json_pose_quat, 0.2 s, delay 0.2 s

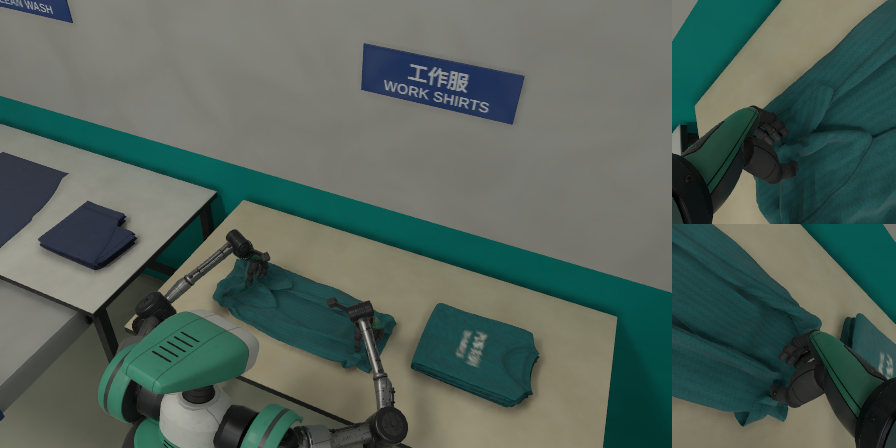R 610 -215 845, -23 1 -97, 97 -6 -23, 42, tips 15 18 124, 21 75 125, 4 75 125, -12 75 121, -28 77 110. L 693 228 853, -23 3 -97, -97 7 23, 42, tips 15 -18 124, 21 -75 125, 4 -75 125, -12 -75 122, -27 -78 109. Base. Camera -492 -626 2336, 69 32 -65, 44 -90 2
{"right": {"position": [0.610, -0.215, 0.845], "rotation": [0.085, -0.723, -0.681, 0.079], "gripper": 0.042, "thumb": [0.015, 0.018, 0.124], "index": [0.021, 0.075, 0.125], "middle": [0.004, 0.075, 0.125], "ring": [-0.012, 0.075, 0.121], "little": [-0.028, 0.077, 0.110]}, "left": {"position": [0.693, 0.228, 0.853], "rotation": [0.075, 0.676, -0.728, -0.088], "gripper": 0.042, "thumb": [0.015, -0.018, 0.124], "index": [0.021, -0.075, 0.125], "middle": [0.004, -0.075, 0.125], "ring": [-0.012, -0.075, 0.122], "little": [-0.027, -0.078, 0.109]}, "base": [0.000, 0.000, 0.000]}

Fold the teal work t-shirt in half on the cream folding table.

{"right": {"position": [0.610, -0.207, 0.901], "rotation": [0.050, -0.700, -0.711, 0.044], "index": [0.021, 0.076, 0.125], "middle": [0.004, 0.076, 0.125], "ring": [-0.012, 0.076, 0.121]}, "left": {"position": [0.694, 0.245, 0.906], "rotation": [0.043, 0.671, -0.738, -0.051], "index": [0.021, -0.076, 0.125]}}
